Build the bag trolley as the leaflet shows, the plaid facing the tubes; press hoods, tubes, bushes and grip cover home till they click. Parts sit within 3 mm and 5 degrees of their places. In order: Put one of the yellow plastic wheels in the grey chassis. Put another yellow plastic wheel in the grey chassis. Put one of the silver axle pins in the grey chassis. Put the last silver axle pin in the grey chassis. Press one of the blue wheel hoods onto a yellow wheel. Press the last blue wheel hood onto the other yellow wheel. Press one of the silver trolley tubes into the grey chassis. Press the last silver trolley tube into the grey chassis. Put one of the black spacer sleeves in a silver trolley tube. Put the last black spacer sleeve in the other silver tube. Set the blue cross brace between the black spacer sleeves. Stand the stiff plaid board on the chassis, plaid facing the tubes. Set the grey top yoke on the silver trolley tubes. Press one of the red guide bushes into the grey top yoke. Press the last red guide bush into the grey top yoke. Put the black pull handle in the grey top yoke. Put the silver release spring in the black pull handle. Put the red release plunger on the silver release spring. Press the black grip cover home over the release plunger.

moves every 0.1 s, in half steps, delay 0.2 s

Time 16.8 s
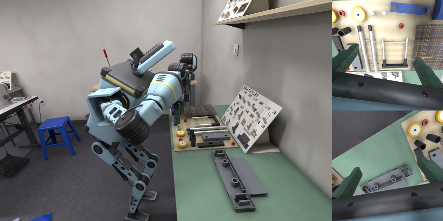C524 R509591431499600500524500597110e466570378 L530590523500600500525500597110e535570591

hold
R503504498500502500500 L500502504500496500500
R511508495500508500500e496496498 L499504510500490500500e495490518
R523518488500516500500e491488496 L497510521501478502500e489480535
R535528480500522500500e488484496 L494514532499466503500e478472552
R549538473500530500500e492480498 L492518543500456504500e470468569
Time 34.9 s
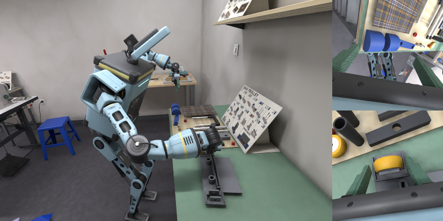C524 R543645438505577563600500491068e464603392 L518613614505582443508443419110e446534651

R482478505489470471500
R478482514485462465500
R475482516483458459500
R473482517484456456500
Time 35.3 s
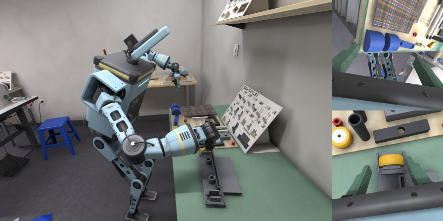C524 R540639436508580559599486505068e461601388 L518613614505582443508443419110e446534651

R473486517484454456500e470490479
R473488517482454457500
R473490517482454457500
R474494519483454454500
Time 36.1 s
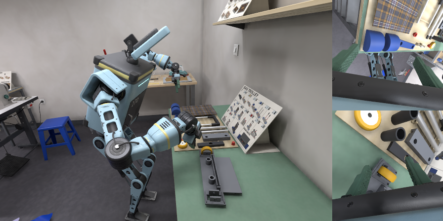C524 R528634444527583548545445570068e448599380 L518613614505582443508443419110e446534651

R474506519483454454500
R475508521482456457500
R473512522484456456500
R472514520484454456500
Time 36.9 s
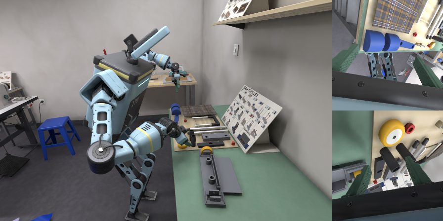C524 R516637453545572553454468583068e432598376 L518613614505582443508443419110e446534651

R481516515489470471500
R486514511492478479500
R492508505494486487500
R497504502498494494500
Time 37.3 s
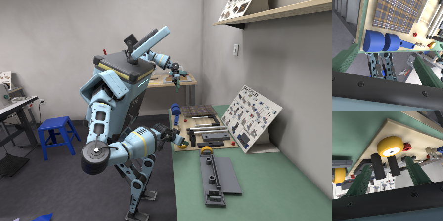C524 R511641457549565559427493568068e428597375 L518613614505582443508443419110e446534651

hold
hold
hold
R500508504
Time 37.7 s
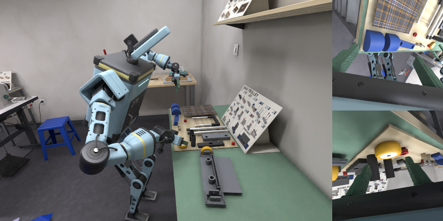C524 R510642458549563561422500563068e427597374 L518613614505582443508443419110e446534651

R501520509498500501500
R503532512
R505538516
R506532513500498500500
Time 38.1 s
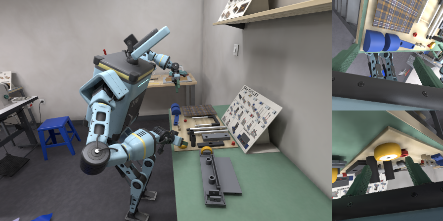C524 R510644459549563560422500563068e427598375 L518613614505582443508443418110e446534651

R504524507
R502512503
hold
hold
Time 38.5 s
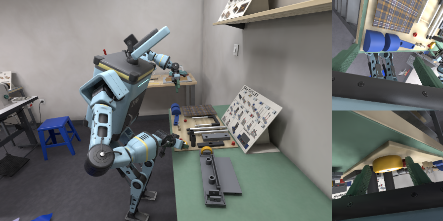C524 R511651462548563561421500562068e429603378 L518613614505582443508443418110e446534651

hold
R500500500500500500460
R500500500500500500460
R500500500500500500460
R500500500500500500490
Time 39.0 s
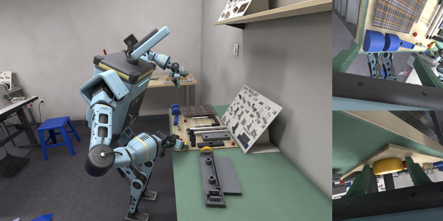C524 R511652462548563561422500562063e429603378 L518613614505582443508443419110e446534651

R500500500500500500490
R500500500500500500490
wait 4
R501486497498500501500
R502474492497500502500
R507470474487496506500
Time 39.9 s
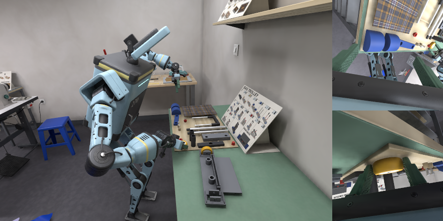C524 R511651462548563561422500562059e429603378 L518613614505582443508443419110e446534651

R514470455478492510500
R520468435468490513500
R523470421460488516500
R523472417456486516500
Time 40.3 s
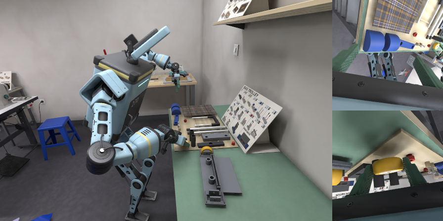C524 R514645454542573554419503559059e432598376 L518613614505582443508443419110e446534651

R525472413452486518500
R527474412451486520500
R528478413451486520500
R528480413451486520500
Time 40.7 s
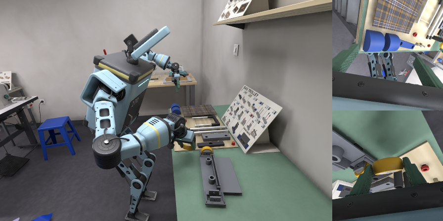C524 R519639436527592529413510548059e441591374 L518613614505582443508443418110e446534651

R528480411451486520500
R530482410451486520500
R530484410451486520500e551472517
R529488408452486518500
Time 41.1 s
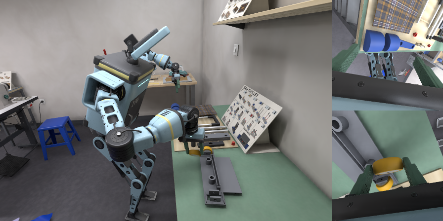C524 R525634416511599497406511533059e453586377 L518613614505582443508443418110e446534651

R529492404451486517500
R526500400452486518500
R526504403456486516500
R521508411463488512500
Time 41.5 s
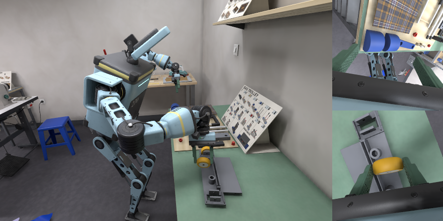C524 R531632396499593463402507520059e463581381 L518613614505582443508443418110e446534651

R518510424470492509500
R513510446478494507500
R509506466484494505500
R504504483
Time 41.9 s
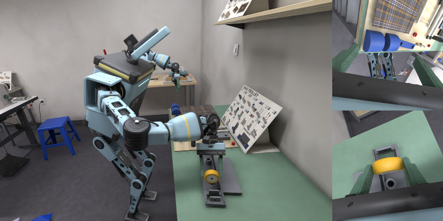C524 R535633378494581441401501512059e467579383 L518613614505582443508443418110e446534651

hold
hold
hold
hold
R501502490
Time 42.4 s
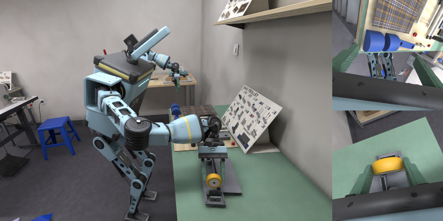C524 R535634375494578437400500509059e468580384 L518613614505582443508443418110e446534651

R500504478
R500506474501502502500
R499508477
R499516487
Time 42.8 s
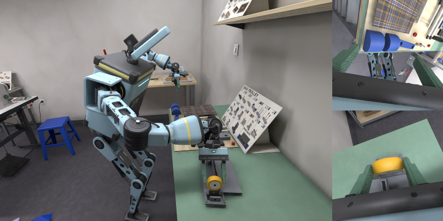C524 R535635371494578437400500510059e467580383 L518613614505582443508443419110e446534651

R500526496
R500540500
R501548502e505514508
R500542500
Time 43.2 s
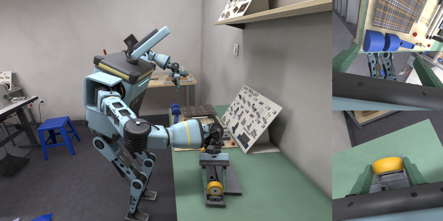C524 R535639369493578438401499510059e467581383 L518613614505582443508443419110e446534651

R500528500
R500514500
R500504500
hold
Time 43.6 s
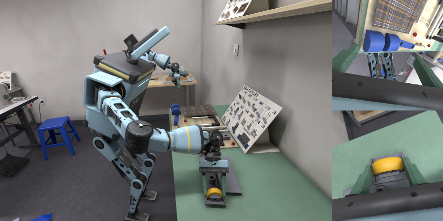C524 R535647369493578438401499510059e468584385 L518613614505582443508443418110e446534651

hold
R500502500500500500515
R500502500500500500509
hold
hold
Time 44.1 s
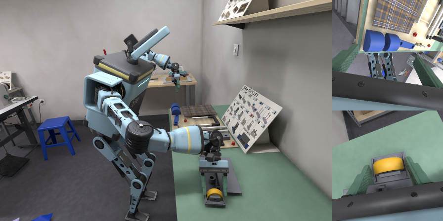C524 R535647369493578438401499510073e468584385 L518613614505582443508443419110e446534651

hold
hold
R501492509
R502480518
